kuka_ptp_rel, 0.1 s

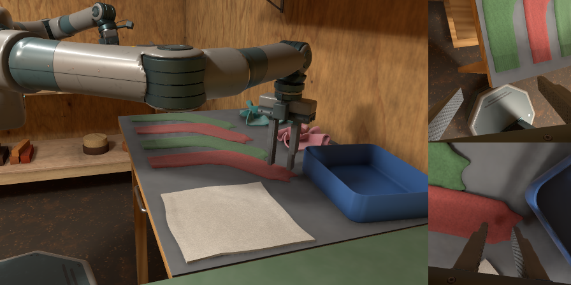R joints 90 58 -89 78 -90 92 -6, 657 -500 838, -1 0 -100, 44 -90 0, 40. L joints 83 64 -68 128 107 -77 52, 475 210 932, 5 -47 -88, -22 -86 45, 128. Torso joints 571. Base. Camera 76 -1135 1203, 48 80 -35, 86 -51 3

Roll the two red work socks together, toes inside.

L: PTP_REL {A1 1.03, A2 -1.70, A3 -0.21, A4 -0.17, A5 -0.41, A6 -1.35, A7 0.22}
